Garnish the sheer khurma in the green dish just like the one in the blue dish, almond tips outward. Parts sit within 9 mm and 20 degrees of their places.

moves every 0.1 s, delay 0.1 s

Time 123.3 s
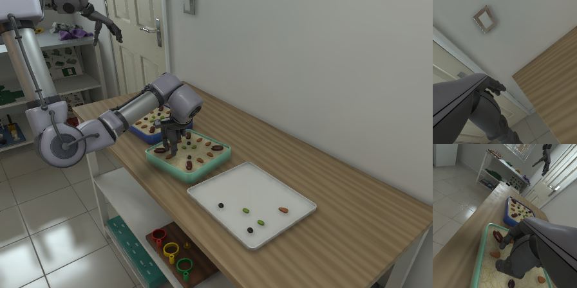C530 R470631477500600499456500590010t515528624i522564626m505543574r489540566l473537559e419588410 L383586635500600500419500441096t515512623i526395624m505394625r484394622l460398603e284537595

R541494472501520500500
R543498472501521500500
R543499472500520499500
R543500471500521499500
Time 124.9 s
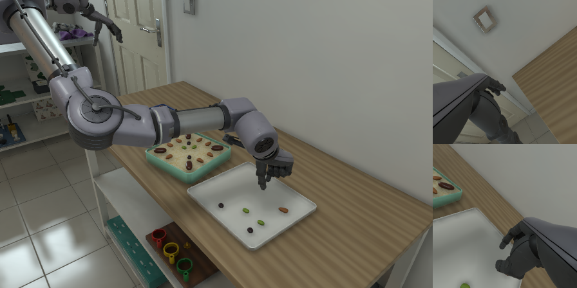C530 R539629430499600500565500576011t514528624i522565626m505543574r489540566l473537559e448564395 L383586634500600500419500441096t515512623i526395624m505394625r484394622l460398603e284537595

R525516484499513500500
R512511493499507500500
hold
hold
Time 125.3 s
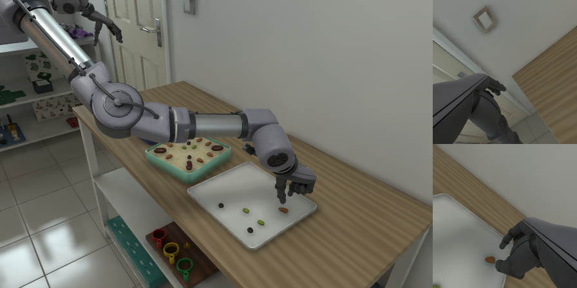C530 R550634423499600501579500562011t514528624i522565626m505543574r489540566l473537559e455565405 L383586635500600500419500441096t515512623i526395624m505394625r484394622l460398603e284537595

hold
hold
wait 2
R499501501
hold
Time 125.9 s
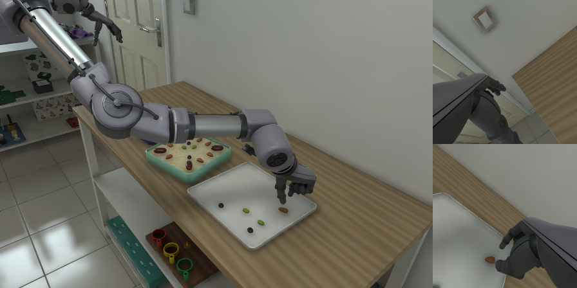C530 R550634423500600500579500562011t514528624i522565626m505543574r489540566l473537559e454565405 L383586634500600500419500441096t515512623i526395624m505394625r484394622l460398603e284537595

R500500501
hold
R500501500
R499513501
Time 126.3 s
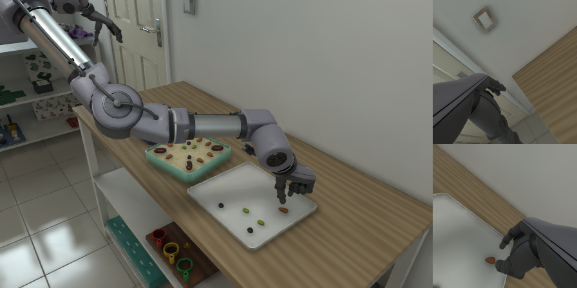C530 R550634423500600500579500562011t514528624i522565626m505543574r489540566l473537559e454565405 L383586634500600500419500441096t515512623i526395624m505394625r484394622l460398603e284537595

R498526502500499500500
R498527502
R500518501t501502500i500498500
R501509499t501505500i500495500
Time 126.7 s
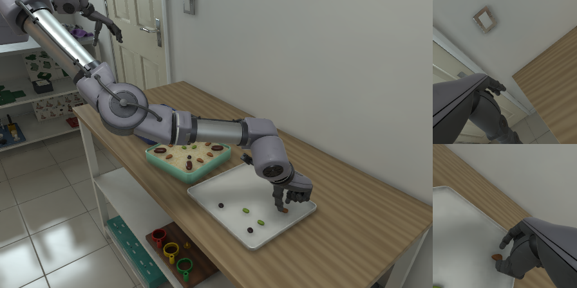C530 R549642424500600501578500562011t515528624i522565626m505543574r489540566l473537559e456567410 L383586635500600500419500441096t515512623i526395624m505394625r484394622l460398603e284537595

R500504500t500505500i499495500
Rt500505500i500494500
Rt500505500i500494500
Rt500505500i499494500
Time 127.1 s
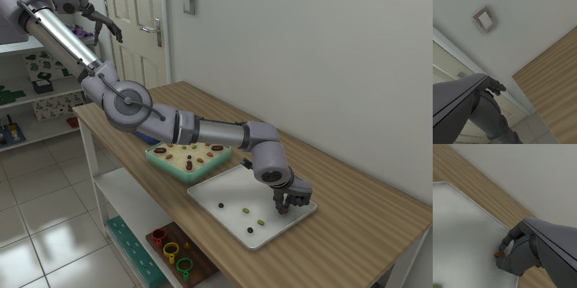C530 R550644424500600500578500562003t515533624i522560626m505543574r489540566l473537559e457566413 L383586634500600500419500441096t515512623i526395624m505394625r484394622l460398603e284537595

Rt500501500i500497499
Rt501502499i500496498m500500499r500500499l500500499
Rm500500498r500500498
Rl500500498
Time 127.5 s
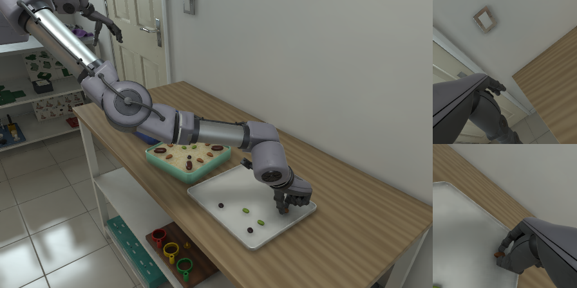C530 R550644423500600500578500562001t515535625i521557626m505543574r489540566l473537559e457566412 L383586634500600500419500441096t515512623i526395624m505394625r484394622l460398603e284537595

R500495500m500500498r500500498
R499487501500499500500
R494476504500494500500
R485468509500487500500
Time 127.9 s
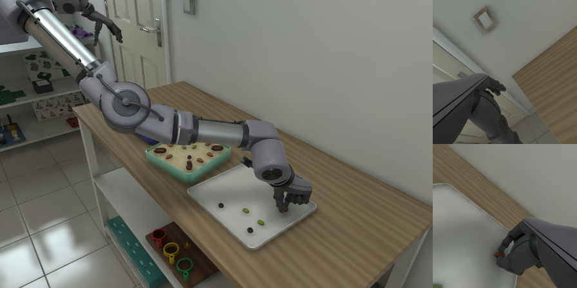C530 R550642424500600500578500563001t515534625i521557626m505543571r489540563l473537557e456567411 L383586634500600500419500441096t515512623i526395624m505394625r484394622l460398603e284537595

R476469515500482500500
R468475520500480500500
R462485524500479501500
R460492525501479501500
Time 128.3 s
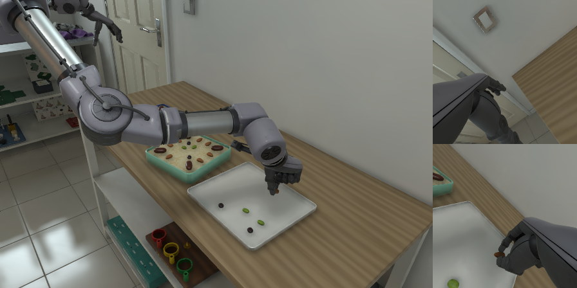C530 R541630429501600499562500578001t515534625i521557626m505543571r489540563l473537557e449565397 L383586634500600500419500441096t515512623i526395624m505394625r484394622l460398603e284537595

R460497526501480501500
R459498526501479500500
R459500526501479501500
R460500526500480501500
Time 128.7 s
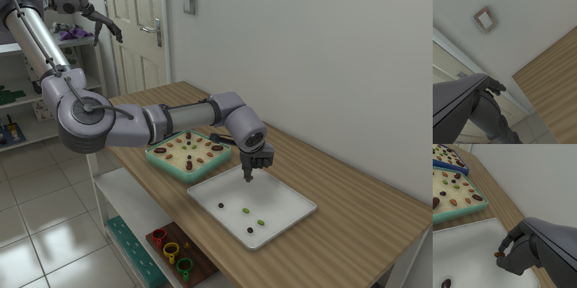C530 R524628440501600499537500593001t515534625i521557626m505543571r489540563l473537557e443564389 L383586634500600500419500441096t515512623i526395624m505394625r484394622l460398603e284537595

R460500527500480501500
R460500526501480501500
R460500526501480500500
R460500525500480500500
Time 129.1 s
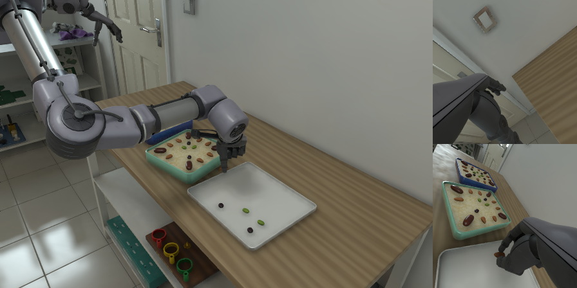C530 R508628451500600499509501600001t515534625i521557626m505543571r489540563l473537557e438566388 L383586634500600500419500441096t515512623i526395624m505394625r484394622l460398603e284537595

R460501526500480501500
R461501526500480501500t500503499i500498499l500501500
R460501526501480501500
R461503525500481501500
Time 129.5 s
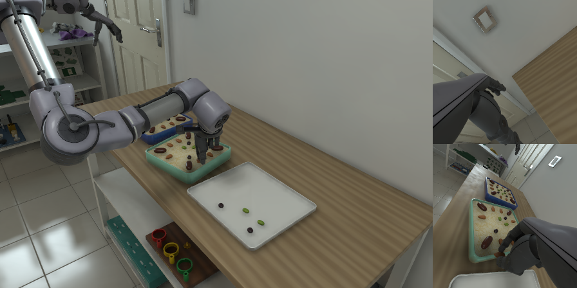C530 R491628462500600499480501598001t515534625i521557626m505543571r489540563l473538557e433573393 L383586634500600500419500441096t515512623i526395624m505394625r484394622l460398603e284537595

R465506523500482500500
R468508522500483500500
R480506513500489501500
R492503505
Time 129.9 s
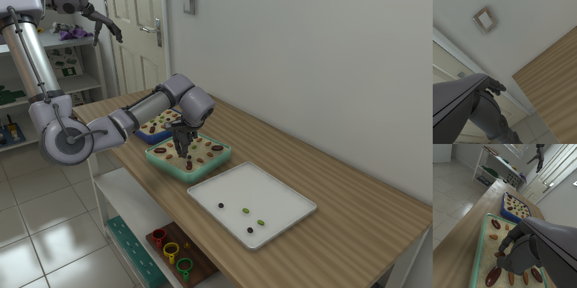C530 R476630471501600500456500590001t515535624i521558626m505543571r489540563l473538557e425583404 L383586634500600500419500441096t515512623i526395624m505394625r484394622l460398603e284537595

R499501500
R500500500500500500500
R500501500
R500505500
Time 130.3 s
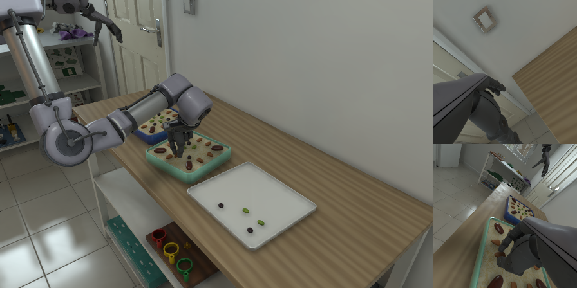C530 R474631473500600500452500588001t515535624i521558626m505543571r489540563l473538557e424585406 L383586634500600500419500441096t515512623i526395624m505394625r484394622l460398603e284537595

R500511499
R500513500
R500511499
R500507500t500501500i500499500
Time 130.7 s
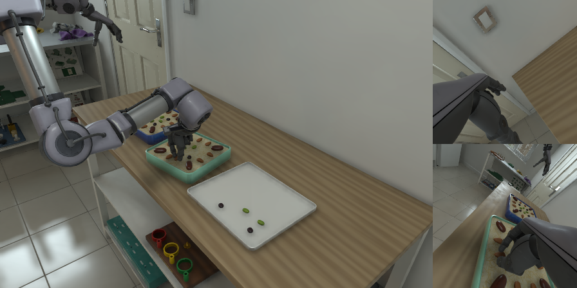C530 R474635473500600500452500588001t515535624i521558626m505543571r489540563l473538557e423586408 L383586634500600500419500441096t515512623i526395624m505394625r484394622l460398603e284537595

Rt500499500i500501500
R500501500
Rt500499500i500501500
Rt500499500i500501500
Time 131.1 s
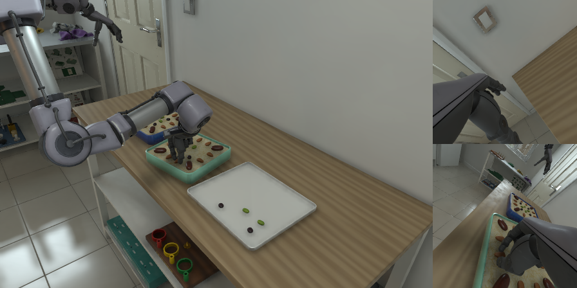C530 R474637473500600500452500588002t515534624i521559626m505543571r489540563l473538557e422586408 L383586634500600500419500441096t515512623i526395624m505394625r484394622l460398603e284537595

Rt500497500i500503500
Rt500496500i500504500m500500502r500500501l500500501
Rr500500502l500499502
Ri500502500m500500502r500500502
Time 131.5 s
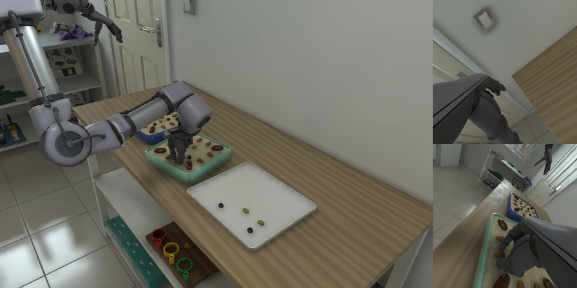C530 R474637472500600500452500588006t515531624i522561626m505543571r489540563l473538557e422586408 L383586634500600500419500441096t515512623i526395624m505394625r484394622l460398603e284537595

Rm500500502r500500502
Rl500500501
R500494500
R501486499
R507483493500507500500
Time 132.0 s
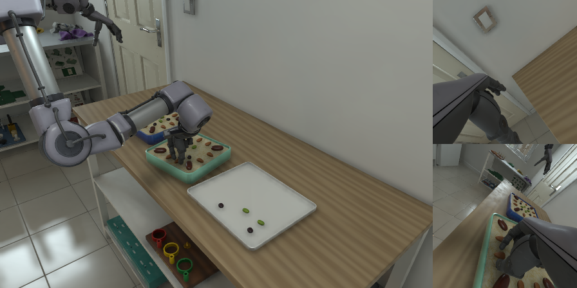C530 R474636473500600500452500588009t515530624i522563626m505543574r489540566l473538559e422586408 L383586634500600500419500441096t515512623i526395624m505394625r484394622l460398603e284537595

R515484485500514500500
R520488479500519500500
R523492478500520500500
R522496479501520500500
